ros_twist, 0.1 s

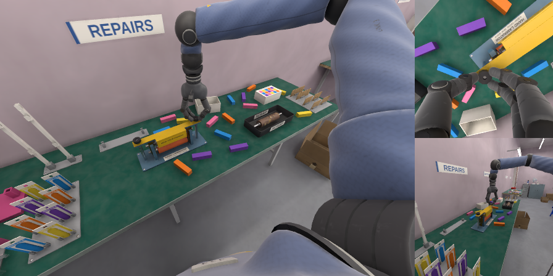R 711 -202 914, 0 0 -100, 52 86 0, 19, tips 0 -22 176, 15 19 177, -15 19 177. Base. Camera 132 -35 1370, 66 -26 -71, -36 -93 0

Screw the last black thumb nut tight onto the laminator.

twist: {linear: {x: -0.005, y: 0.000, z: 0.001}, angular: {x: 0.00, y: 0.01, z: -1.72}}
gripper: {position: 0.004}
thumb: {thumb_x: 0.000, thumb_y: 0.000, thumb_z: 0.000}
index: {index_x: 0.000, index_y: 0.000, index_z: 0.000}
middle: {middle_x: 0.000, middle_y: 0.000, middle_z: 0.000}
cmd_vel: {linear: {x: 0.000, y: 0.000}, angular: {z: 0.00}}
